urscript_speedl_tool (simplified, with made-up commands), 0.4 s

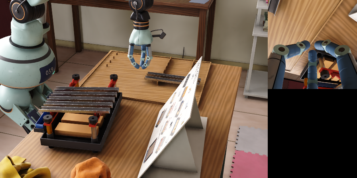R 25 662 1397, 0 99 -12, -25 -12 -96, 11, tips 0 -14 146, 12 7 146, -12 7 146. Base. Camera 1585, 0 48 87, 100 1 0

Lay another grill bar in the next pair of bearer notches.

speedl(in_tool([0.139, -0.197, 0.034, 0.04, -0.03, 0.07]), a=5)
rq_move(235)
set_thumb([0.000, 0.000, 0.000])
set_index([0.000, 0.000, 0.000])
set_middle([0.000, 0.000, 0.000])
set_base([0.000, 0.000, 0.000])
